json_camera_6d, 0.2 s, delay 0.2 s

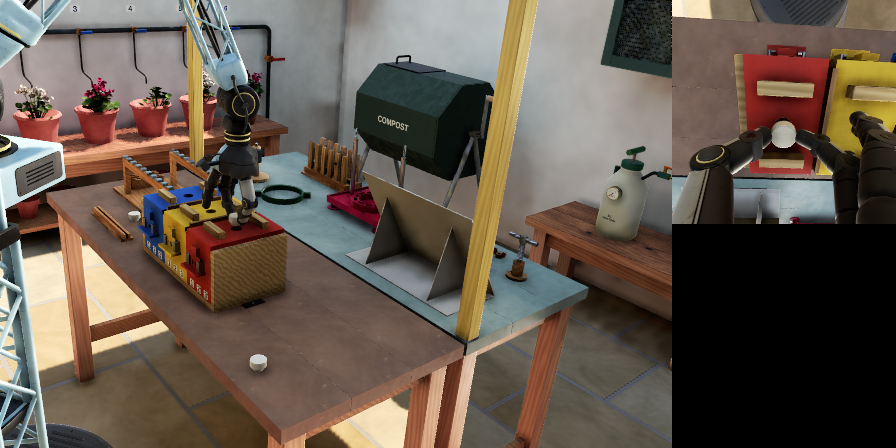R -243 -28 1593, -8 91 41, -62 -36 70, 29, tips 0 -28 175, 30 94 177, 0 24 177, -30 95 176. Base. Camera 832, 7 -92 -40
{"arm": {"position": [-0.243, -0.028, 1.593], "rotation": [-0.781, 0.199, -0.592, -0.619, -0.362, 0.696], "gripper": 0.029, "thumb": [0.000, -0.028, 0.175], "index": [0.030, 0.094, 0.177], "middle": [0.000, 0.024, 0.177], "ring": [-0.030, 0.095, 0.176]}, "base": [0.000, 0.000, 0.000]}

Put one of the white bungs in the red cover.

{"arm": {"position": [-0.243, -0.020, 1.596], "rotation": [-0.782, 0.207, -0.588, -0.619, -0.370, 0.693], "gripper": 0.014, "thumb": [0.000, -0.013, 0.171], "index": [0.030, 0.094, 0.177], "middle": [0.000, 0.002, 0.169], "ring": [-0.030, 0.095, 0.176]}, "base": [0.000, 0.000, 0.000]}
